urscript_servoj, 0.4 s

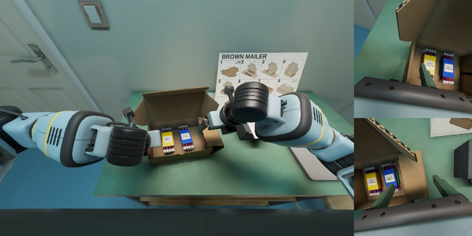R joints 86 38 -58 126 57 -101 62, 470 -141 119, 34 11 -93, 20 -98 -4, 100. L joints 104 33 -90 136 43 -101 107, 432 108 100, 57 3 -82, 13 -99 6, 36. Torso joints 400. Base. Head 0 50. Camera 194 0 501, 65 0 -76, 0 -100 0
servoj([1.5054, 0.6707, -1.0191, 2.1985, 1.0013, -1.7602, 1.0778]) # right
rq_move(24) # right
servoj([1.8162, 0.5767, -1.5761, 2.3714, 0.7509, -1.7612, 1.8652]) # left
rq_move(172) # left
set_torso([0.400])
set_base([0.000, 0.000, 0.0000])
set_head([0.0015, 0.8676])

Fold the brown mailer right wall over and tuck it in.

servoj([1.5432, 0.6565, -1.0671, 2.1777, 1.0020, -1.7913, 1.1077]) # right
servoj([1.8207, 0.5306, -1.5928, 2.3387, 0.7632, -1.8242, 1.8846]) # left
set_torso([0.401])
set_base([0.000, 0.000, -0.0003])
